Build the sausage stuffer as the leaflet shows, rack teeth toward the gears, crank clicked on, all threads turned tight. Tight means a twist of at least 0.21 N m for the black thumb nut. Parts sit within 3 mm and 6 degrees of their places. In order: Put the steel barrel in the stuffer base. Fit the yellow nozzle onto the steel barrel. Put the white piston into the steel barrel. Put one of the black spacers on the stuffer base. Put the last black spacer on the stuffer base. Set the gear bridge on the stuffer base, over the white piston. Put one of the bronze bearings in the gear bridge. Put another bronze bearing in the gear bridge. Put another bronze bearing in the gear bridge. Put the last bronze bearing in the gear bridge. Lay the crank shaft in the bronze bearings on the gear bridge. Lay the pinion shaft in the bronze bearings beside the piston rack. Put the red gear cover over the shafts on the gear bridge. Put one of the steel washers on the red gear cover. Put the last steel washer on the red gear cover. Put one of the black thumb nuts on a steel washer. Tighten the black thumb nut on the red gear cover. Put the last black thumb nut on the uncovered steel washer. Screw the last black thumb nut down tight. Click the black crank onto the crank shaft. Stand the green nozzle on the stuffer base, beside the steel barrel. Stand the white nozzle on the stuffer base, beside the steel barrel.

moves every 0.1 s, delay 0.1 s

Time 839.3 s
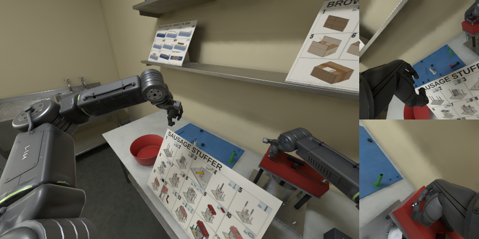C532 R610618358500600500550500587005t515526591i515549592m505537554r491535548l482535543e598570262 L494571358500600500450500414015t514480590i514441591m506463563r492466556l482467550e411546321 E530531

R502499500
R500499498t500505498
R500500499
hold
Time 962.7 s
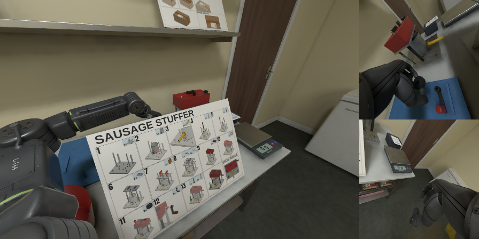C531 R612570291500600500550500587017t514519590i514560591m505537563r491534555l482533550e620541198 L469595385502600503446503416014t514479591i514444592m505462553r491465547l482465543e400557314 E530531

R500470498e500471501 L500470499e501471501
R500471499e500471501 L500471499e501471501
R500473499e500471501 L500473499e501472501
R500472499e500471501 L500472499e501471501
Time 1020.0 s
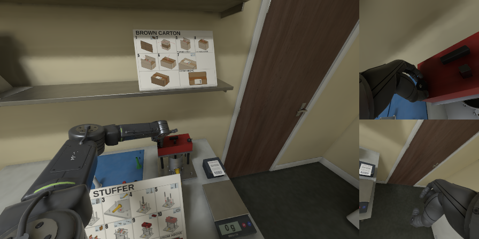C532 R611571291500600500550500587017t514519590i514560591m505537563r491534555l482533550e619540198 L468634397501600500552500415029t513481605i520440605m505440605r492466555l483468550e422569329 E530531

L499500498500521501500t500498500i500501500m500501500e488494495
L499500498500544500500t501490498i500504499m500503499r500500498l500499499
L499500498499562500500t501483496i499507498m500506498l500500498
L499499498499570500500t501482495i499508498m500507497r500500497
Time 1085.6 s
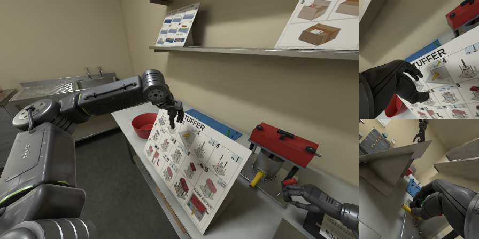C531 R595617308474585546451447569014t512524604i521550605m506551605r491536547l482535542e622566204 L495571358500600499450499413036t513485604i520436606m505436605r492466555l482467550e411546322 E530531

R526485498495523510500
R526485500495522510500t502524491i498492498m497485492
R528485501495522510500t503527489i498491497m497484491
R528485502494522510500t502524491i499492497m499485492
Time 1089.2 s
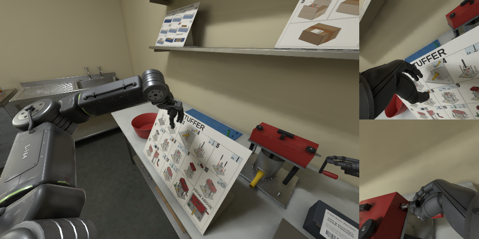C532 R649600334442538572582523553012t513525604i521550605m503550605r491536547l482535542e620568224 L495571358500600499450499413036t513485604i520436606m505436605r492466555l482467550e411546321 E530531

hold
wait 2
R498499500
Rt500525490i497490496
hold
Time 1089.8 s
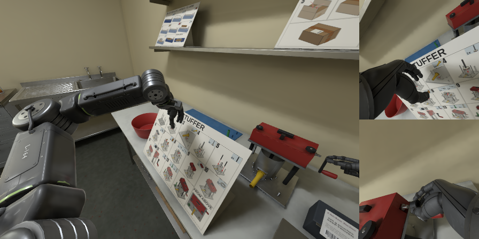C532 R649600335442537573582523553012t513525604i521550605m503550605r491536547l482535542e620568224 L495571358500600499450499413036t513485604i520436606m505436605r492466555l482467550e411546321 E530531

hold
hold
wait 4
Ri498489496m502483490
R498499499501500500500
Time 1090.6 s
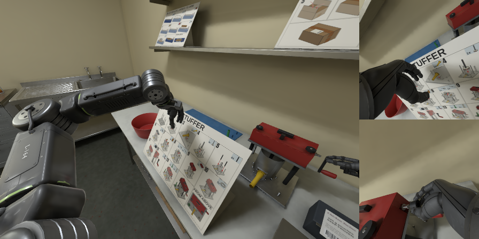C532 R649600335442537573582523553012t512525604i520550605m502550605r491536547l482535542e620568224 L495571358500600499450499413036t513485604i520436606m505436605r492466555l482467550e411546321 E530531

R497498499503501501500
R496498500505502502500
R495498501506502502500
R494498502506502502500
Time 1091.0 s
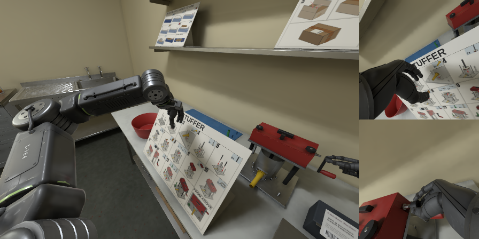C532 R648600335443534575582522553012t512525604i520550605m501550605r491536547l482535542e620569224 L495571358500600499450499413036t513485604i520436606m505436605r492466555l482467550e411546321 E530531

R494499503505502502500
R494499504
R495499504t499525490m503483490
R494498505
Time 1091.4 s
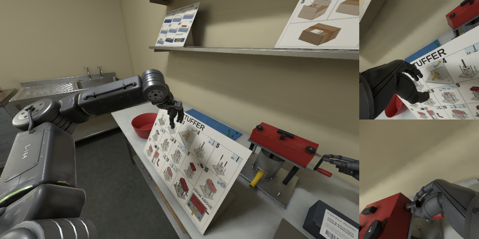C532 R647600336444529577583521552012t512525604i520550605m501550605r491536547l482535542e620571223 L495571358500600499450499413036t513485604i520436606m505436605r492466555l482467550e411546321 E530531

R494499505
R494499505
R495499505
R494498505t504525490i498491496
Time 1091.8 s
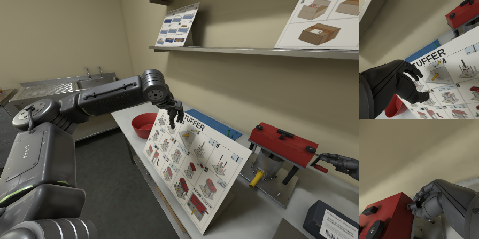C531 R645600338444529578583521552012t508525604i520548605m504551605r491536547l482535542e620571224 L495571358500600500450499413036t513485604i520436606m505436605r492466555l482467550e411546322 E530531

R493498506
R498499500
hold
Rt506526490
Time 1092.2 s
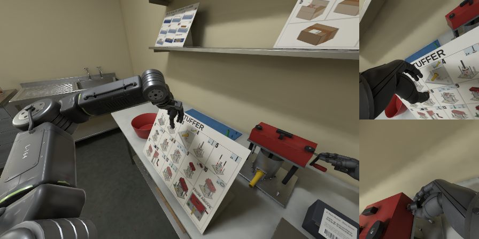C531 R645600339444529577583521552012t508525604i520548604m504551605r491536547l482535542e619571225 L495571358500600500450499413036t513485604i520436606m505436605r492466555l482467550e411546322 E530531

hold
hold
hold
R496499501
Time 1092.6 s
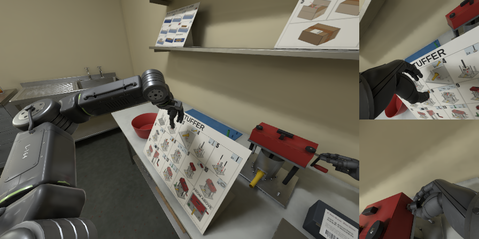C531 R646600338444529578583521552012t509525604i520548604m504551605r491536547l482535542e620571225 L495571358500600500450499413036t513485604i520436606m505436605r492466555l482467550e411546322 E530531

R496499502
Rt506526490
hold
R496498503
hold
R496497502
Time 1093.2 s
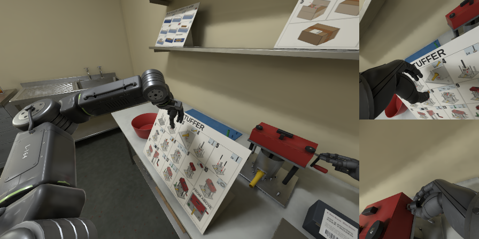C531 R645600338444529578583521552013t511524604i520548605m504551604r491536547l482535542e619571225 L495571358500600500450499413036t513485604i520436606m505436605r492466555l482467550e411546322 E530531

R495497502
R494498501
hold
R494499502
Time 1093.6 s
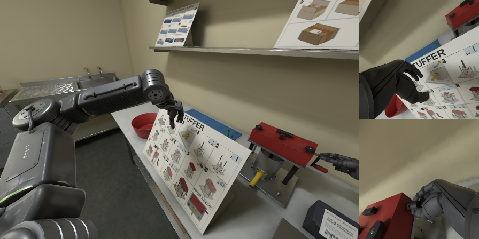C531 R645600338444529578583521552013t511524604i520548605m504551604r491536547l482535542e619571225 L495571358500600500450499413036t513485604i520436606m505436605r492466555l482467550e411546322 E530531

R494500502t506527489
R495500503
R495500504
R496499504
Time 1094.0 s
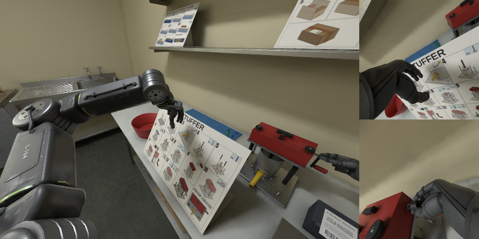C531 R645600338444529578583521552012t512525604i520549605m504550604r491536547l482535542e619571225 L495571358500600500450499413036t513485604i520436606m505436605r492466555l482467550e411546322 E530531

R496499505
R496498504
R495497504t503526490i497489496m500483491
R494496503
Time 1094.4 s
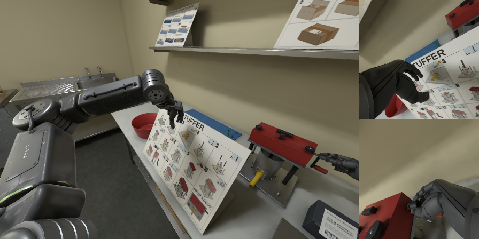C531 R645600339444529578583521552012t513525604i520549605m504550604r491536547l482535542e619571225 L495571358500600500450499413036t513485604i520436606m505436605r492466555l482467550e411546322 E530531

hold
R494498502i499491497m497486493
R495499502
R495500502
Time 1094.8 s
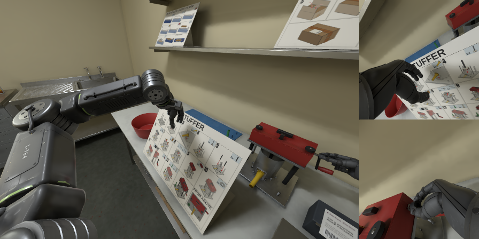C531 R645600339444529577583521552013t512523605i519548605m508550604r491536547l482535542e619571225 L495571358500600500450499413036t513485604i520436606m505436605r492466555l482467550e411546322 E530531

hold
hold
R495499503
R494499504t505528489m496485493
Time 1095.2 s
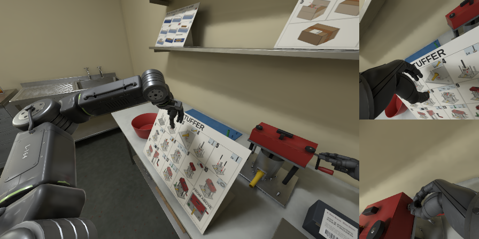C531 R645600339444529578583521552013t512523605i520548605m509550604r491536547l482535542e619571225 L495571358500600500450499413036t513485604i520436606m505436605r492466555l482467550e411546322 E530531

R493499506
R492499507
R491499508
hold
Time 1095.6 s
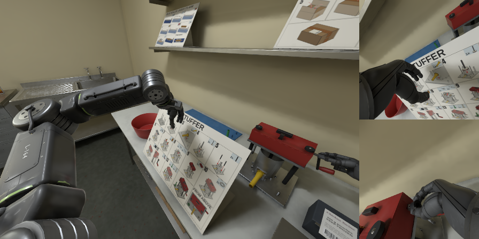C531 R645600339444529578583521552013t513523605i520548605m509550604r491536547l482535542e619571226 L495571358500600500450499413036t513485604i520436606m505436605r492466555l482467550e411546322 E530531

hold
R497498500
R498498498t506528488m495483491
hold
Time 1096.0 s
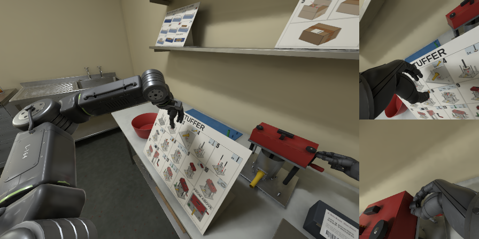C532 R644600340444529577583521552013t512524605i520548605m509551605r491536547l482535542e619571226 L495571358500600499450499413036t513485604i520436606m505436605r492466555l482467550e411546321 E530531

hold
hold
hold
hold
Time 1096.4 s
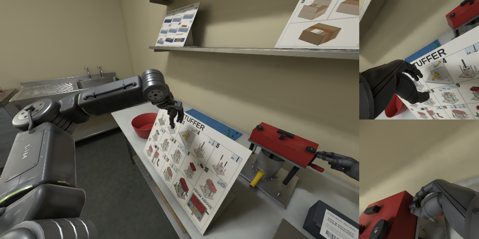C532 R644600340444529577583521552013t513524605i520549605m509551605r491536547l482535542e619571226 L495571358500600499450499413036t513485604i520436606m505436605r492466555l482467550e411546321 E530531

Rt506530487i498490496m495481489
Rt506532485i497489495m495480488
hold
Ri497488495
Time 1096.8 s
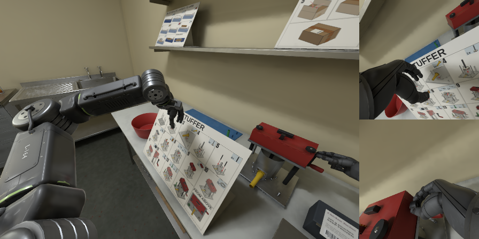C532 R643600340444529577583521552013t514525604i520549605m506551605r491536547l482535542e619571226 L495571358500600499450499413036t513485604i520436606m505436605r492466555l482467550e411546321 E530531

hold
hold
Rt502530486
hold
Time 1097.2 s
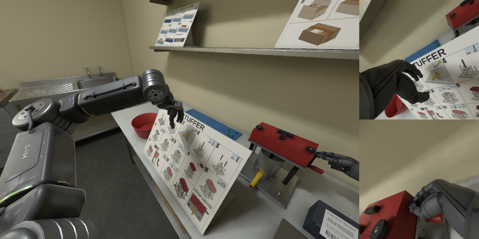C532 R643600340444529577583521552012t516526604i519550605m505551605r491536547l482535542e619571226 L495571358500600499450499413036t513485604i520436606m505436605r492466555l482467550e411546321 E530531

R498499501
R497499502
R496499503
R495498504t501530486
R494498505
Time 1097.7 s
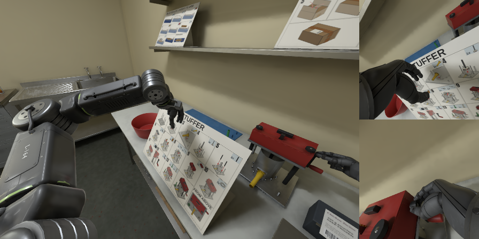C531 R643600341444529577583521552012t516526604i519550605m505551605r491536547l482535542e619571226 L495571358500600500450499413036t513485604i520436606m505436605r492466555l482467550e411546322 E530531

R493498506
R492499507
R491499508t501530486i499487495
R490499509
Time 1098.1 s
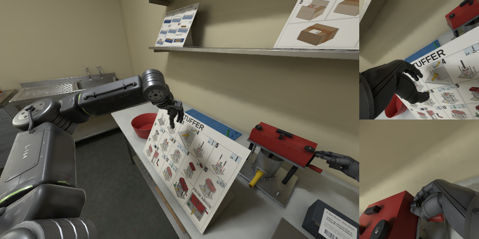C531 R643600342444529578583521552012t515526604i519550605m505551605r491536547l482535542e619571227 L495571358500600500450499413036t513485604i520436606m505436605r492466555l482467550e410546322 E530531

R489499510
R488498511t502530486i497485494m499483493
R487498512
R487498512
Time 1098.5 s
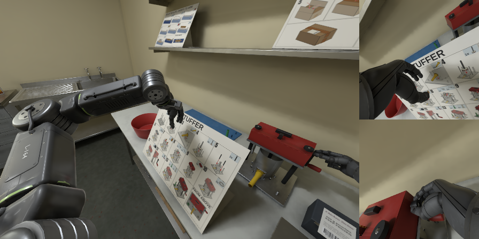C531 R642600343444529578583521552012t514526604i520550605m506551605r491536547l482535542e618571229 L494571359499600500450499413036t513485604i520436606m505436605r492466555l482467550e410546323 E530531

R496498501 B500500500
hold
hold
hold
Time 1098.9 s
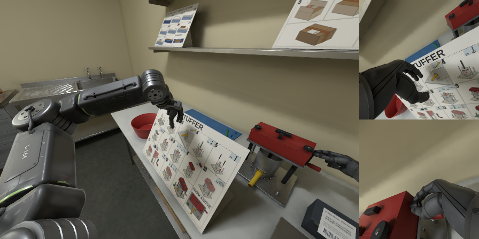C531 R642600342444529578583521552012t513526604i519550605m508552606r491536547l482535542e618571228 L494571359500600500450499413036t513485604i520436606m505436605r492466555l482467550e410546322 E530531

hold
hold
R495499501
R496498500
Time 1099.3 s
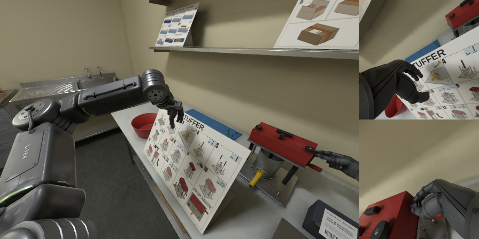C531 R643600342444529578583521552012t513526604i519550605m508552606r491536547l482535542e619571227 L495571358500600500450499413036t513485604i520436606m505436605r492466555l482467550e410546322 E530531

Rm496482490
hold
hold
R497498500
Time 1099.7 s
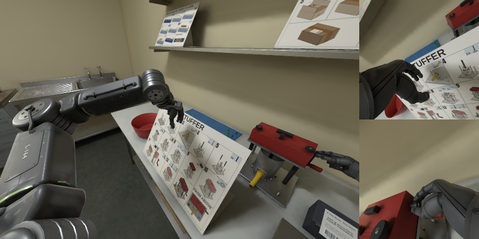C531 R643600341444529577583521552012t513526604i519550605m508552606r491536547l482535542e619571227 L495571358500600500450499413036t513485604i520436606m505436605r492466555l482467550e411546321 E530531

R497498499
R498498498
R500498497
R501498496
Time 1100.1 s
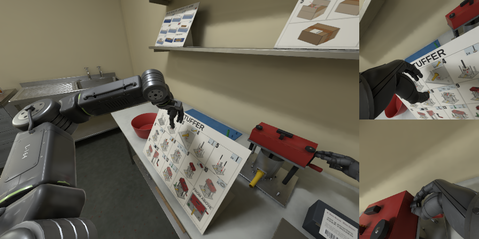C532 R643600341444529577583521552012t513526604i519550605m508552606r491536547l482535542e619571226 L495571358500600500450499413036t513485604i520436606m505436605r492466555l482467550e411546321 E530531

R502499495
R503499494
R503499493t505528488i498487495m496483492
R503499494t504522491i499490496m496486493
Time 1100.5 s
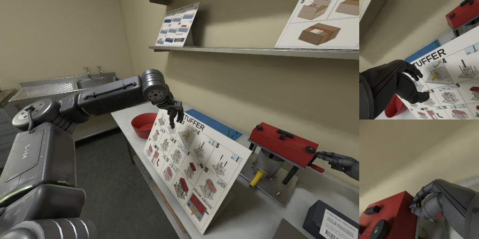C532 R644600340444529577583521552012t512526604i519550605m509552606r491536547l482535542e619571225 L495571358500600499450499413036t513485604i520436606m505436605r492466555l482467550e411546321 E530531

R503499494t504524491i498489496m496485493
R503499494t504527489i498488495m497484492
R503499494t504530486i497486494m498482491
Rt504531485
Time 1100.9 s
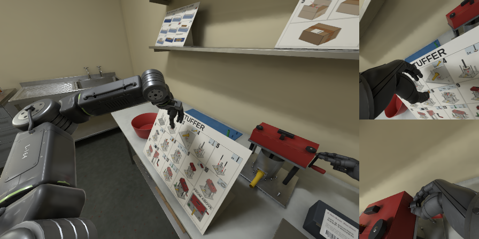C532 R644600339444529577583521552013t513526604i520550605m507552606r491536547l482535542e620572224 L495571358500600499450499413036t513485604i520436606m505436605r492466555l482467550e411546321 E530531

R500499499
hold
hold
hold
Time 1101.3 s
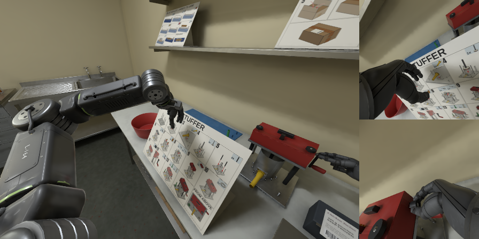C532 R644600339444529577583521552013t514526604i520550605m509552606r491536547l482535542e620572224 L495571358500600499450499413036t513485604i520436606m505436605r492466555l482467550e411546321 E530531

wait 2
R500499498
R499499499
R499498500
R498498501t504528487i497487494m495483491
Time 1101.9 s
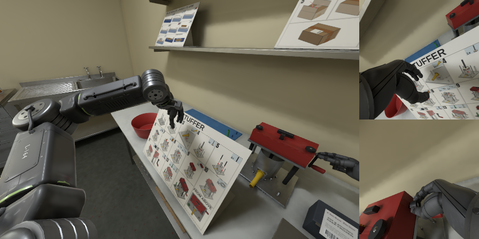C532 R644600339444529577583521552013t514526604i520550605m509552606r491536547l482535542e620572225 L495571358500600499450499413036t513485604i520436606m505436605r492466555l482467550e411546321 E530531

Rt503523491i498490496m496486493
hold
Ri499489496m501487494
R499499499t502522491
